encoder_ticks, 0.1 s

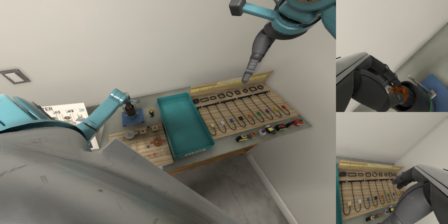R joints 90 5 -63 95 51 -112 73, 459 22 577, 0 0 -100, 100 0 0, 96, tips 15 -12 123, 21 106 124, 4 106 125. L joints -3 31 10 83 3 -55 46, 391 551 146, 3 6 -100, -66 -75 -6, 10, tips 15 -34 124, 24 -59 125, 6 -60 125. Torso joints 592. Base. Camera 76 41 782, 51 33 -79, 55 -84 0
3069,2102,1336,3123,2632,779,2876,96,15,-12,123,21,106,124,4,106,125,2018,2401,2162,2995,2077,1417,2570,10,15,-34,124,24,-59,125,6,-60,125,592,0,0,2048

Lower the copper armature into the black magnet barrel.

3069,2103,1336,3124,2632,779,2876,96,15,-12,123,21,106,124,4,106,125,2017,2399,2162,2993,2074,1420,2572,0,18,-60,112,21,-46,120,6,-46,118,592,0,0,2048
